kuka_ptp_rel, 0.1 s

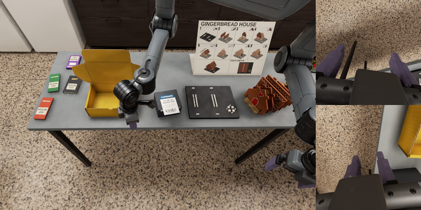R joints -12 2 -15 101 34 -88 24, 342 -198 980, 0 1 -100, -69 -72 -1, 36. L joints -21 -2 17 122 19 -102 -35, 283 366 1077, 0 0 -100, 0 -100 0, 94. Torso joints 727. Base. Camera 617 64 1678, -49 -25 -83, -50 86 3

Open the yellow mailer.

R: PTP_REL {A1 -2.22, A2 -0.97, A3 3.72, A4 1.71, A5 0.11, A6 0.93, A7 -1.13}
L: PTP_REL {A1 -0.04, A2 -0.01, A3 0.05, A4 0.03, A5 0.00, A6 0.00, A7 -0.05}
